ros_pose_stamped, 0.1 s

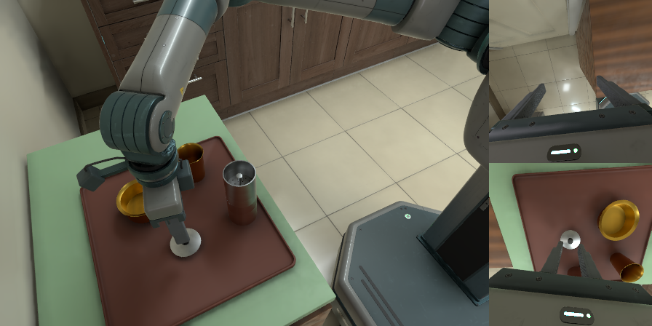R 673 -199 797, 0 0 -100, -17 -99 0, 37. L 703 545 870, 0 0 -100, 0 -100 0, 128. Base. Camera 664 122 1326, -23 -59 -77, -91 41 -4
right_pose: {position: {x: 0.6729, y: -0.1991, z: 0.7971}, orientation: {x: 0.996, y: -0.086, z: -0.001, w: 0.001}}
right_gripper: {position: 0.0375}
left_pose: {position: {x: 0.7028, y: 0.5451, z: 0.8704}, orientation: {x: 1.000, y: 0.000, z: -0.001, w: 0.001}}
left_gripper: {position: 0.1280}
base: {forward: 0.0000, left: 0.0000, turn_left: 0.000}

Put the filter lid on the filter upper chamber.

right_pose: {position: {x: 0.6747, y: -0.1991, z: 0.7933}, orientation: {x: 0.996, y: -0.087, z: 0.002, w: 0.001}}
left_pose: {position: {x: 0.7026, y: 0.5451, z: 0.8704}, orientation: {x: 1.000, y: 0.000, z: -0.001, w: 0.000}}
base: {forward: 0.0001, left: 0.0000, turn_left: 0.000}
